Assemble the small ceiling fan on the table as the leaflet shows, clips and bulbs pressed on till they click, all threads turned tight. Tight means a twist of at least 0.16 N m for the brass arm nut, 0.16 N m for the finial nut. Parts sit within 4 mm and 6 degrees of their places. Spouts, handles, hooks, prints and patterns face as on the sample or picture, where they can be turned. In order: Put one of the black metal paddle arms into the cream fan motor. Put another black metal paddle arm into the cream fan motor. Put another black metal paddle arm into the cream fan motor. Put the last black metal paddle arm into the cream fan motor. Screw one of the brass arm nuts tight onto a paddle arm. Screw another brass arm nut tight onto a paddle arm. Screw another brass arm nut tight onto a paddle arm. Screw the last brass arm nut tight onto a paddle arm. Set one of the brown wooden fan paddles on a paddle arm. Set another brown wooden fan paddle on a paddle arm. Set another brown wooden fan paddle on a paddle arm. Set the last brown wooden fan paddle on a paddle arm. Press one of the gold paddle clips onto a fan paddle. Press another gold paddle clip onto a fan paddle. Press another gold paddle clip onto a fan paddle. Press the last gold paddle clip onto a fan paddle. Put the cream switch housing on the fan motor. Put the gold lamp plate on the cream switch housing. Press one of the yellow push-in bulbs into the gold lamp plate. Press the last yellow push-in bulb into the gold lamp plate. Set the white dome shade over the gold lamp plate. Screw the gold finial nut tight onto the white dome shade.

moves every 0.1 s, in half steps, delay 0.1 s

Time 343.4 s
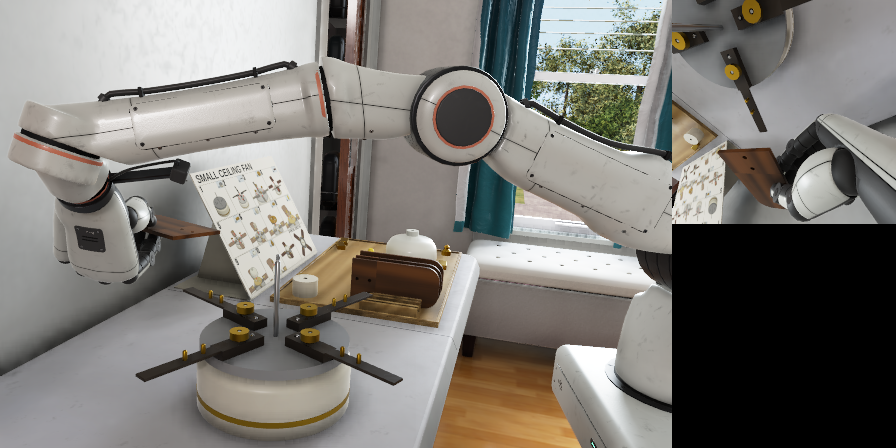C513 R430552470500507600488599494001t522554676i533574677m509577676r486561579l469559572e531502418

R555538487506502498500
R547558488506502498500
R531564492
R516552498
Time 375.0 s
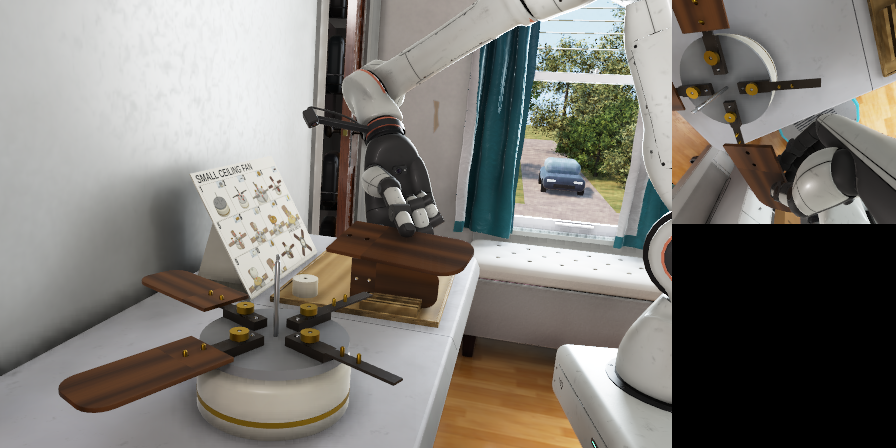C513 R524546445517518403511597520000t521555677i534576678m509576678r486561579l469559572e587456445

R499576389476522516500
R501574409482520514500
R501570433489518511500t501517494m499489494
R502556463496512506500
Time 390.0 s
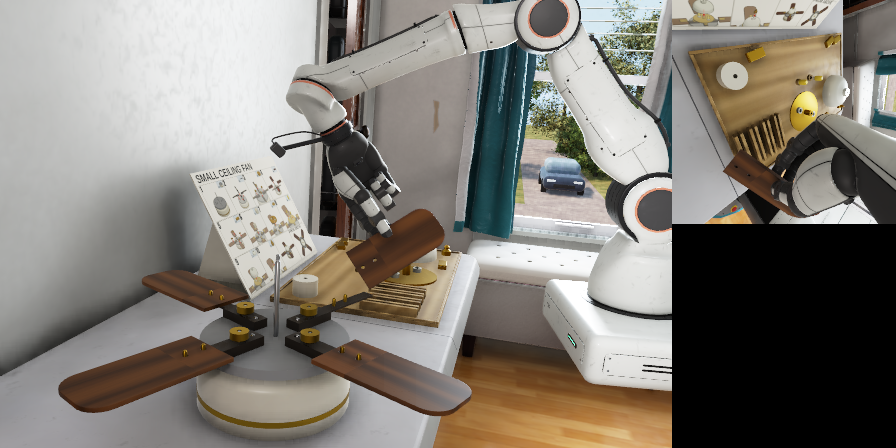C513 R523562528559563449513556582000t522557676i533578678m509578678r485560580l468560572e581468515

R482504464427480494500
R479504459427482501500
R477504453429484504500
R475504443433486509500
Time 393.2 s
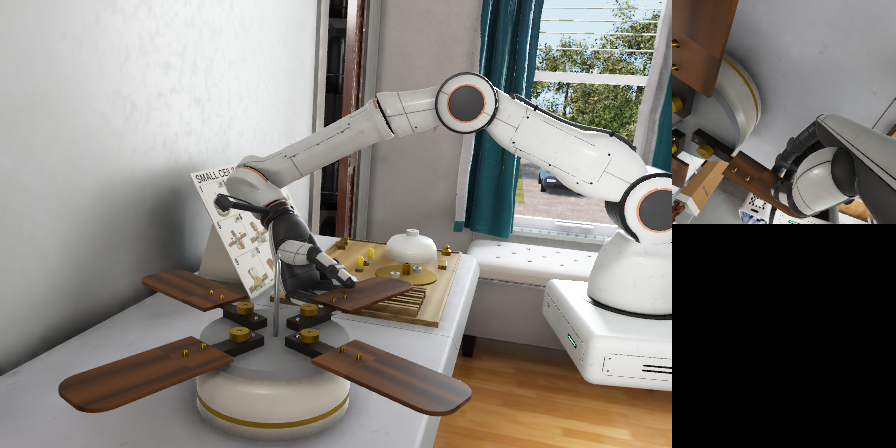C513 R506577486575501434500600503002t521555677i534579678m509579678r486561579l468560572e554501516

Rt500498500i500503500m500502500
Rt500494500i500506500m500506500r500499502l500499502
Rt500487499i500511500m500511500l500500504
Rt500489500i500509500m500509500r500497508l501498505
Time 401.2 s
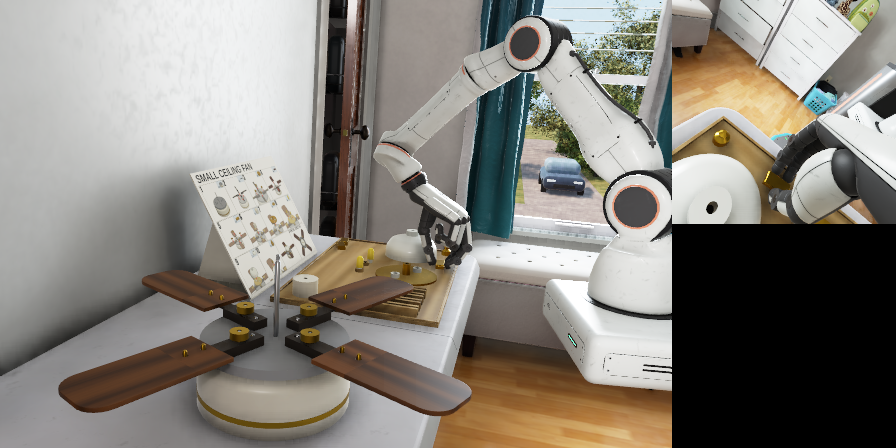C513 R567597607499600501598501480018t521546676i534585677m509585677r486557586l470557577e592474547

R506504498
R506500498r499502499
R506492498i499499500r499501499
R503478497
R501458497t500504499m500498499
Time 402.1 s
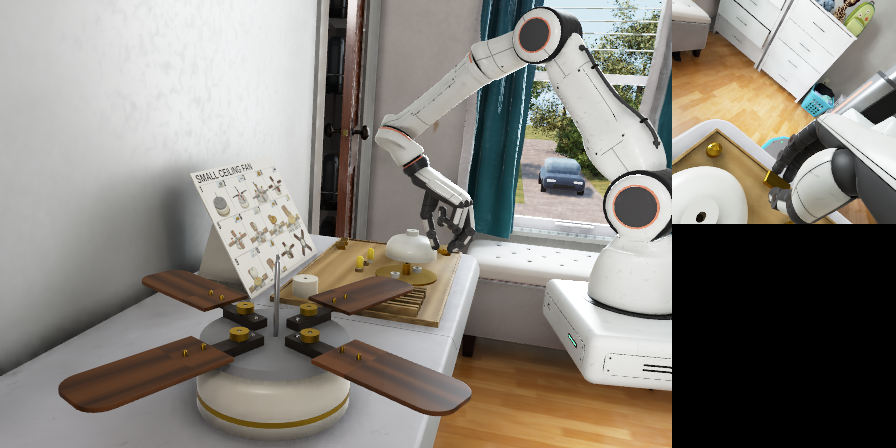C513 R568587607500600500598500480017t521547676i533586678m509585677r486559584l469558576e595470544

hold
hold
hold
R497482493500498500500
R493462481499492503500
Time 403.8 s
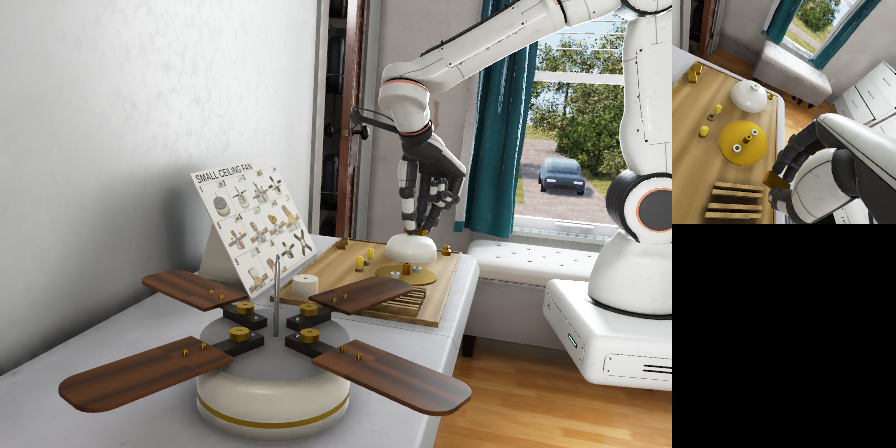C513 R540563546496600496557506582017t521547676i533586678m509585677r486559584l469558576e620451506

R444490380497434503500
R445490378497434503500
R445492376498432501500
R444494380499432503500
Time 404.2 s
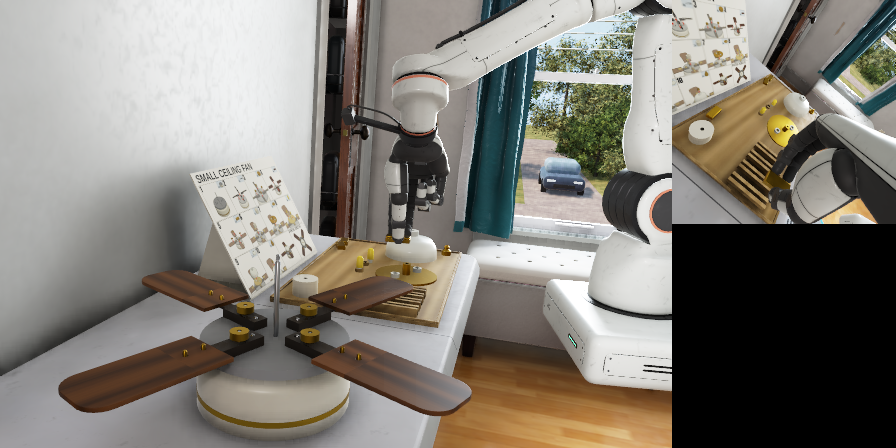C513 R528560520499600495510506599017t521547676i533586678m509585677r486559584l469558576e624451502

R443498378499432503500
R446500379499434503500t499503500i500498500
R447502381501434502500
R448504385501436504500
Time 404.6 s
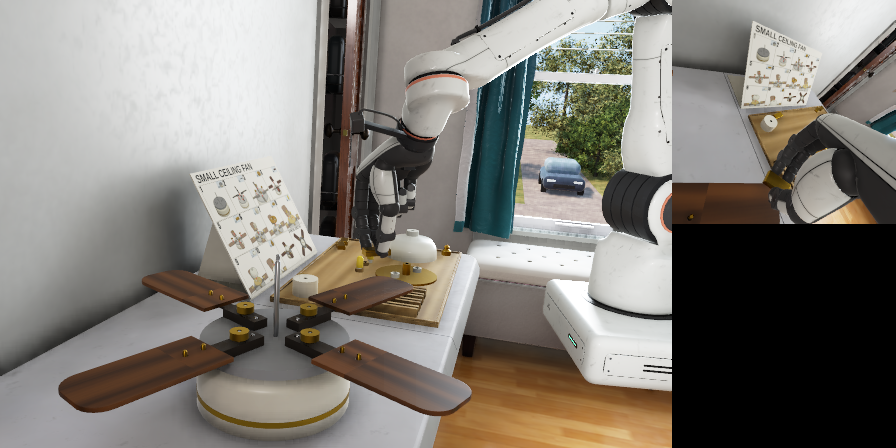C513 R517560493502600497461503592018t521547676i533586678m509585677r486559584l469558576e621451499

R455508402500446504500
R461510418500456504500t500505499m500497500
R476512449499472503500
R486514471497484503500
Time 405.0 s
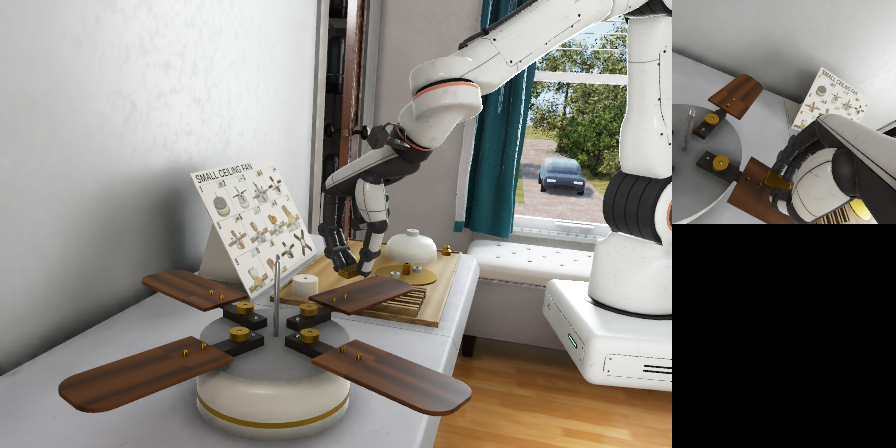C513 R507562471501600501427500568017t521547677i533586678m509585677r486559584l469558576e616452495

Rt500504499
R498500501496498501500t500503499r500500501l501499501
R499498503498500501500i500499500m500498499r500500502l501499502
Rt500502499r500500503l501499503
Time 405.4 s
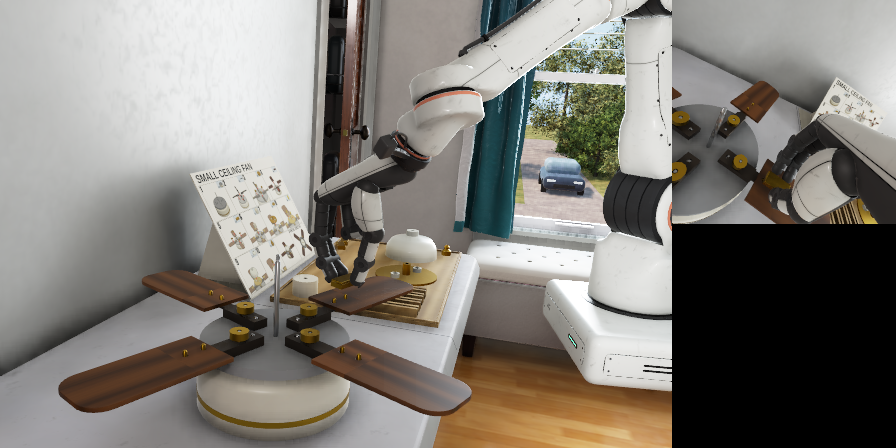C513 R505564467500600500422500562017t521547677i533586678m509585678r486559584l469558576e615453494

Rr500500503l501499503
Rm500499500r500499503l500499503
Rt501505499i500498499m499498499
R501500504t501506499r500500499l500500499
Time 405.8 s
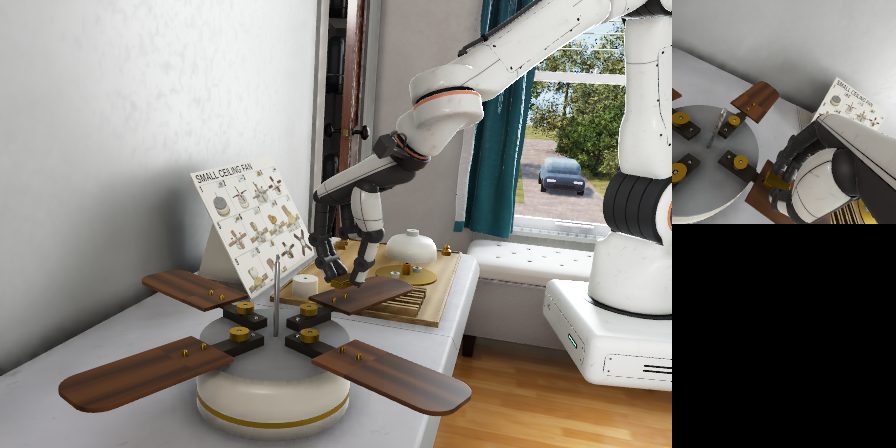C513 R505564467500600500422500562018t521546677i533585678m509585678r486558588l470556580e615453494

R500500506r500501497l501501497
hold
Rm500497499r500501497l501501498
Rl500501498
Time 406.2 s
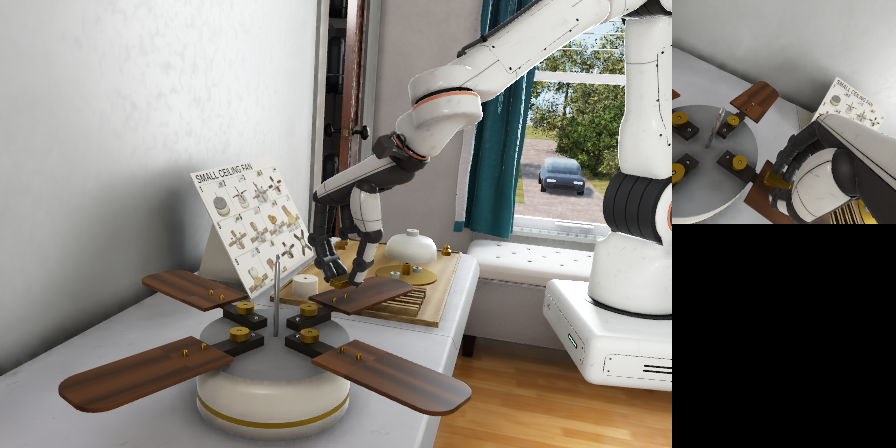C513 R504564468500600500422500562017t521547677i534585678m508585678r486559586l470557577e615453494

hold
R499504503
R495514504
R493522505501500502500
R496524506
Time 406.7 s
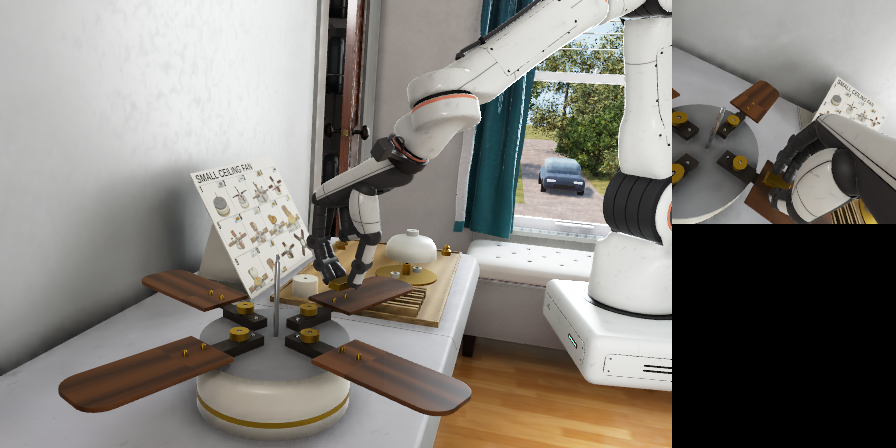C513 R504565468500600500422500562017t521547677i534585678m509584678r486559584l469558576e614453493

R500520504
R501514502
R501510502t500504499m500498499l501500501
R503504501
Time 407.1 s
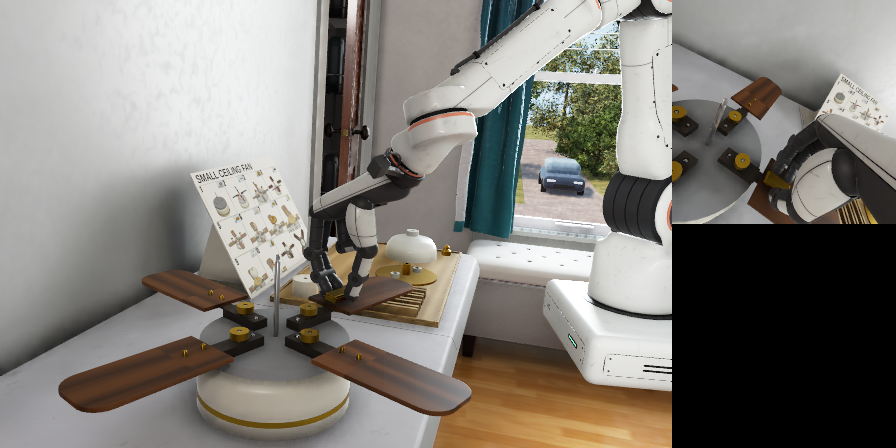C513 R503570468500600501422499562017t521547677i534585678m509584678r486559584l469558576e612454492

hold
Rt500505499m500497499
hold
Rt500503500i500499500m500499500
Rt500499500i500499500m499500500
Ri500501500m500501500
Rt500498500i500502500m500502500
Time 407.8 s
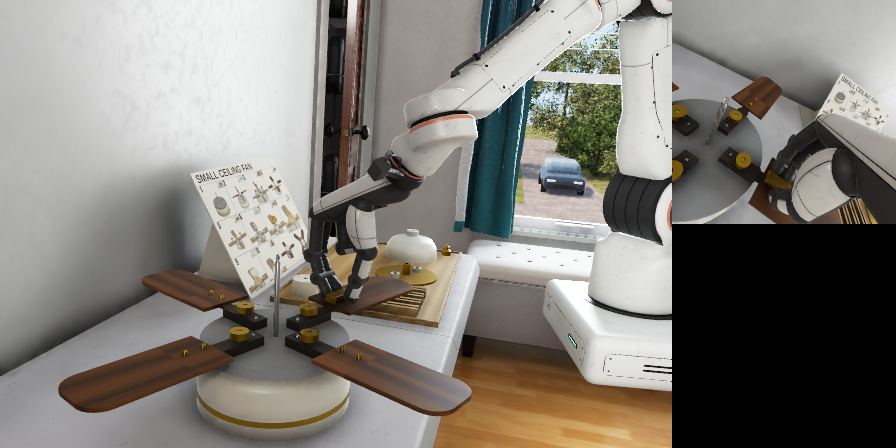C513 R503570468499600501422499562018t521546677i534586678m509585678r486559585l470558577e612454492

R501500502t500498500i500503500m500503500
Rt500497500i500504500m500503500
Rt500495500i500505500m500503500
Rt500495500
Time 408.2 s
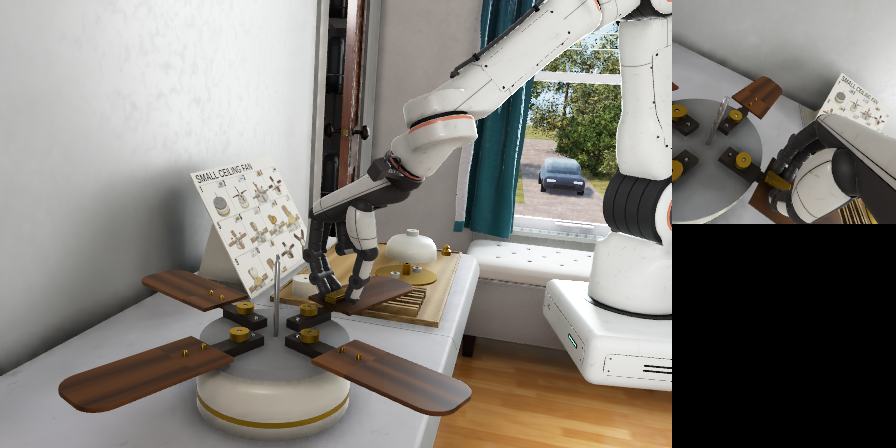C513 R503571468499600501422499562022t521545677i534588678m508588678r486559585l470558577e611454492

Rt500496500i500503500
Rt500497500
hold
Rt501499500
hold
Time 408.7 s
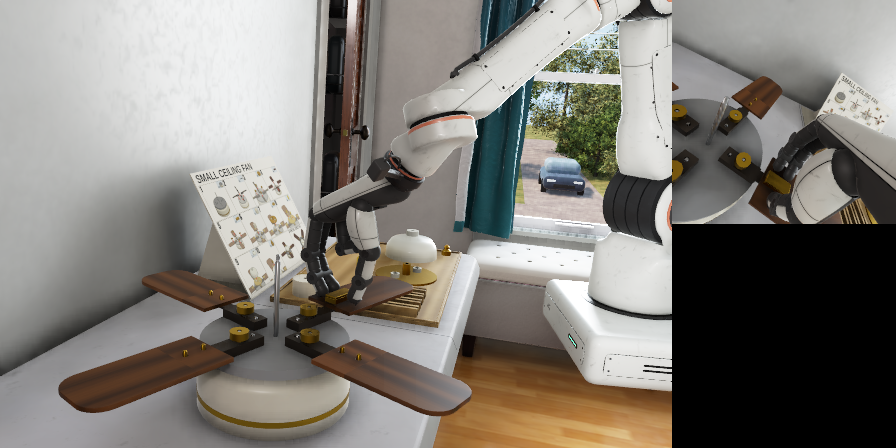C513 R503571468499600501422499562030t521540677i534592678m508590678r486559585l470558577e611454492

Ri500499500
Rt501502500i500501500r500498509l500498508
Rt501507499i499498500m500498499r500498507l500498506
R501492502t501513497i499496499m500496498r500500502l500499501
R501482502t501513497i499494499m500495498r500500496l501501496
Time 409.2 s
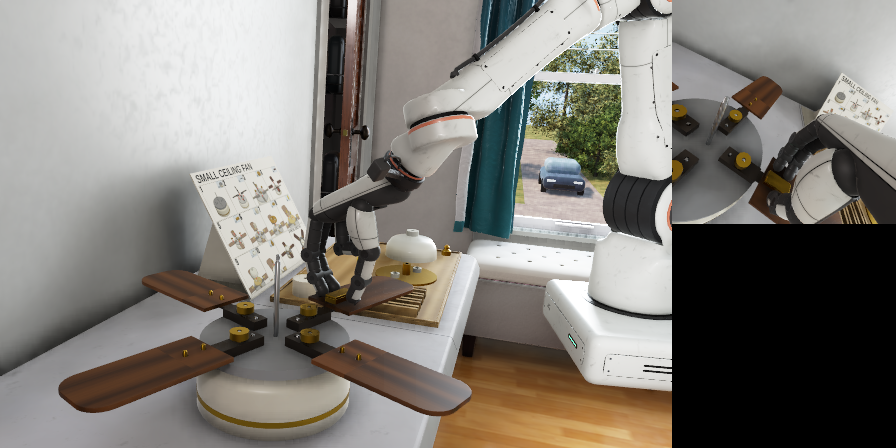C513 R503571468499600501422499562026t522543676i533592678m508589677r486557591l469556583e611454492

R503476501t499496501i501500501m500503501r500500503l501500502
R503478501t499491502r500500503l500500502
R496482506501500502500t499491503i501503501r500500503
R486486514505500507500t500497501r500500502l500499502
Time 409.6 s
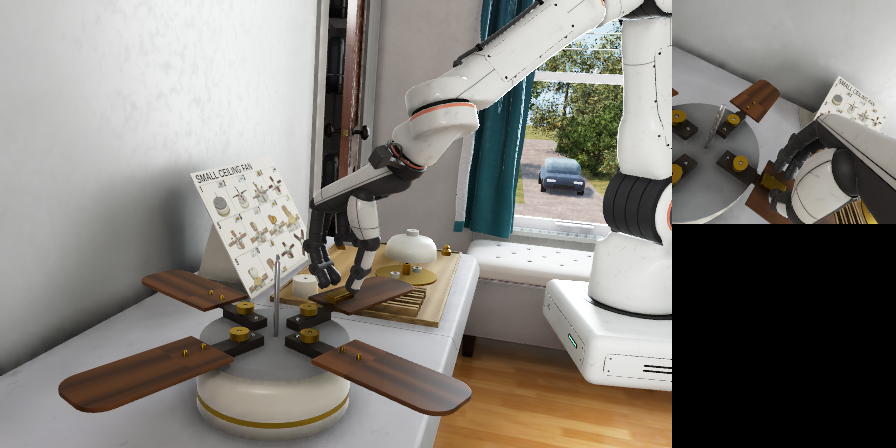C513 R503566468499600501422499562026t521543676i534590678m508590678r486557592l470556583e613453493

R481494518506500509500l501500502
R482504516506500509500l501500502
R487510511505500507500l500500501
R496512506
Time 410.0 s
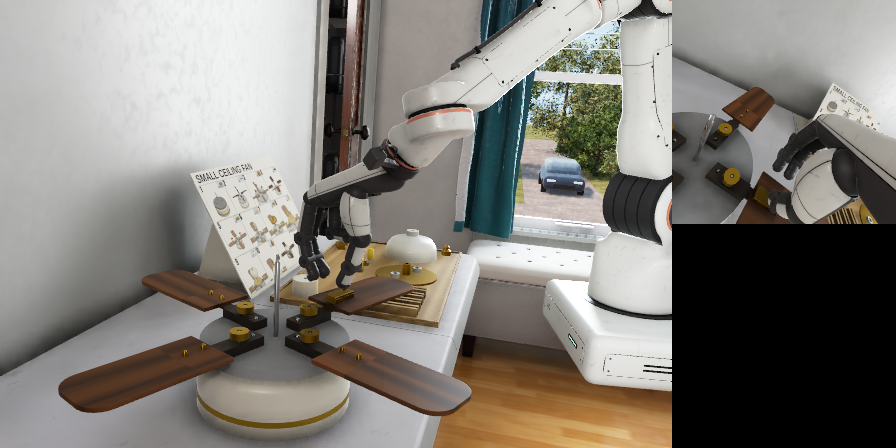C513 R499566472494600504422492562028t521542677i534591678m508591678r486557594l470556584e612453493

R500516504
R501522504
R503532503
R503540503t501500500
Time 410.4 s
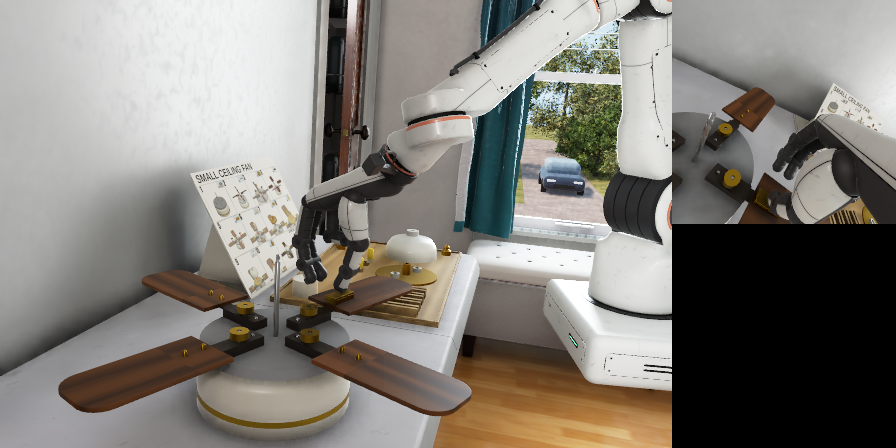C513 R498567472493600504422492562028t520542676i534591678m508591678r486557594l469555585e611454492

R502542506
Rt503498501
hold
Rt504497502
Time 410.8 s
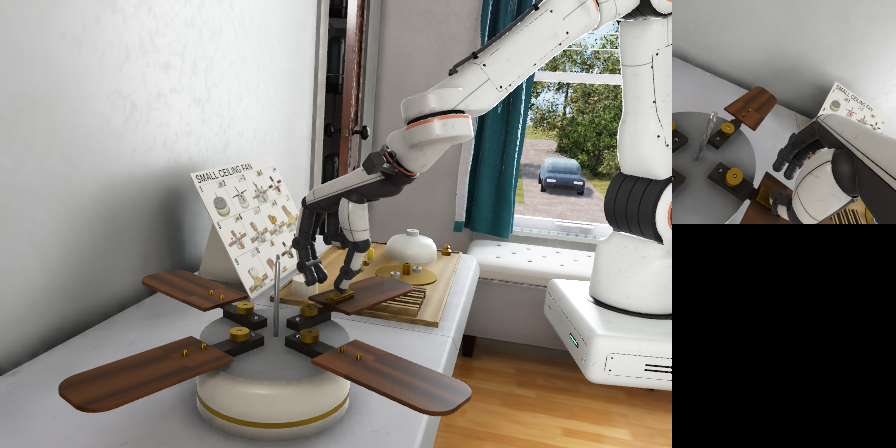C513 R498568471494600502422493562026t519544675i534591678m508591678r486557594l469555585e611454492

Rt504496502
R502534506t505496502
R502524506
R501508504t505495503
R501488502t505495503
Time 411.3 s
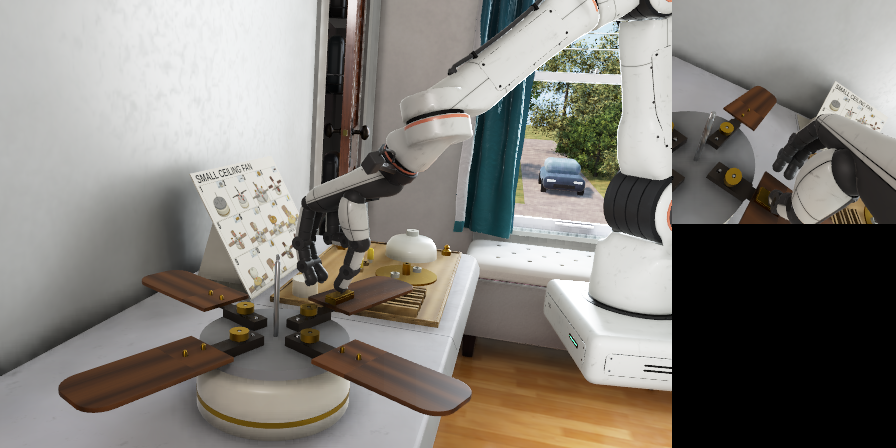C513 R498567472494600503422494562026t521543676i534591678m508591678r486557594l469555585e611454492

R501474497
R501470497t500499500
R502480499t497502499
Rt497503498
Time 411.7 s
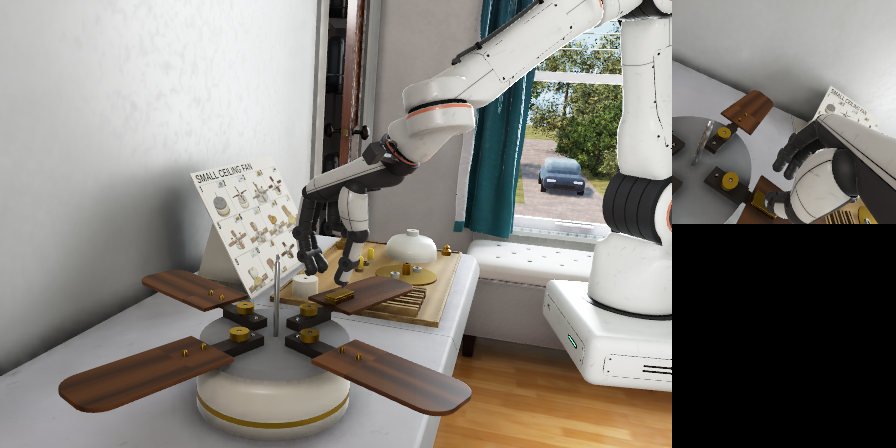C513 R498563471493600505422491562030t524539678i534591678m508591678r486557594l469555585e613453493

hold
hold
hold
R499490513500498494500t499501500i500499500
R495482530499496487500
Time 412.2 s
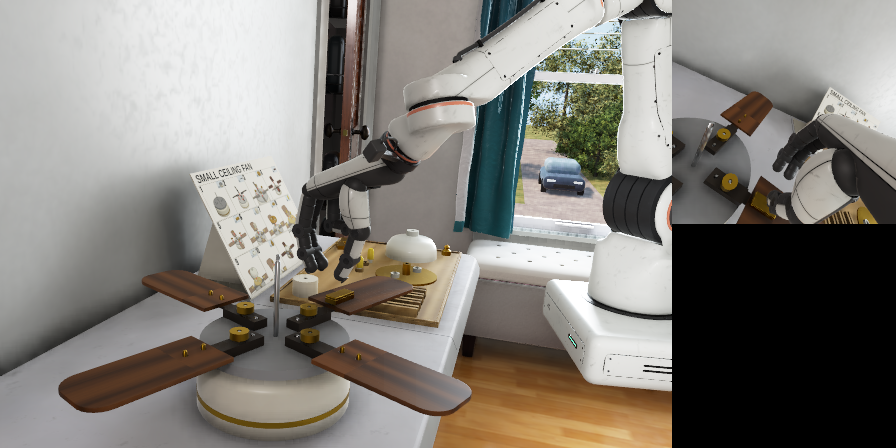C513 R498563471493600505422491562028t522542677i534591678m508591678r486557594l469555585e613453493

R487480555495490476500
R483486578493486466500
R479490594489480466500
R479494601484478470500
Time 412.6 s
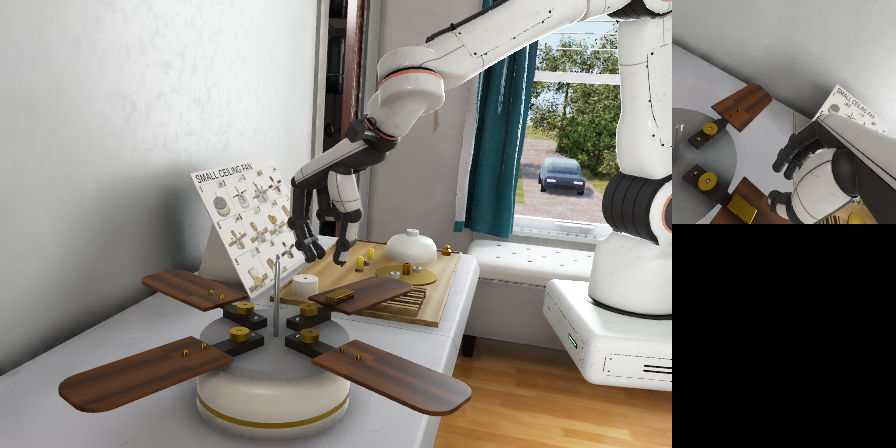C513 R497559482510599503418506557027t521543677i534590678m508591678r486557594l469555585e611453496

R482498608482476475500
R482502612480474482500
R483508616477472492500
R486512622479472502500
